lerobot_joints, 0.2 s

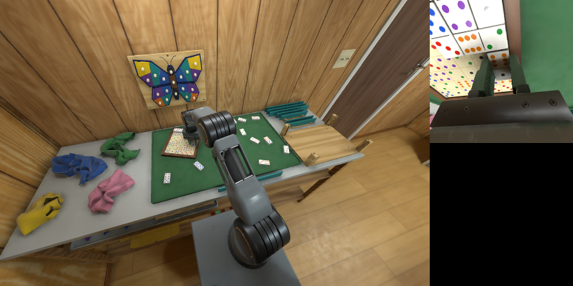R joints -11 52 72 0 56 34, 617 104 43, 0 0 -100, -39 -92 0, 27. Torso joints 484. Base. Camera 16 144 689, 64 -19 -75, -28 -96 0
{"j1.pos": -10.6, "j2.pos": 52.1, "j3.pos": 72.3, "j4.pos": 0.1, "j5.pos": 55.8, "j6.pos": 33.5, "grip.pos": 28, "t1.pos": 483.5, "forward.pos": 0.0, "left.pos": 0.0, "turn_left.pos": 0.0}

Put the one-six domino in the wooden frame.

{"j1.pos": -10.6, "j2.pos": 52.2, "j3.pos": 72.2, "j4.pos": 0.2, "j5.pos": 55.8, "j6.pos": 33.5, "grip.pos": 40, "t1.pos": 483.5, "forward.pos": 0.0, "left.pos": 0.0, "turn_left.pos": 0.0}
